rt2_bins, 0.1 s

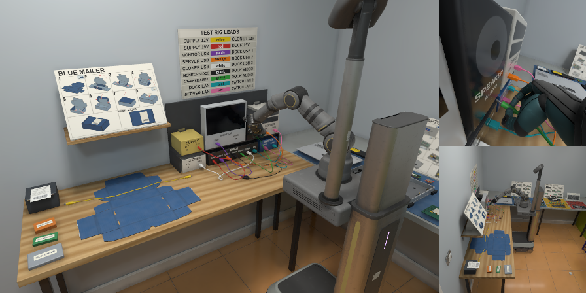R 620 -7 118, 51 -3 -86, -6 -100 0, 0, tips 16 30 91, 16 46 92, 5 38 53. Base. Camera -639 969 753, 80 -45 -40, -50 -87 -1

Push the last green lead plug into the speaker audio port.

0 128 128 129 128 128 132 255 128 128 128 128 128 128 128 128 128 128 128 128
